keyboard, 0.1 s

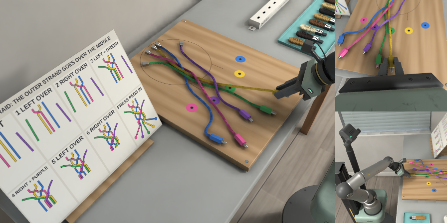R 320 702 697, -59 77 26, 41 1 91, 17. Camera 751, 0 75 66, 100 0 0

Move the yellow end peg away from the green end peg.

> d6 r19 w12 q2 l1 x17
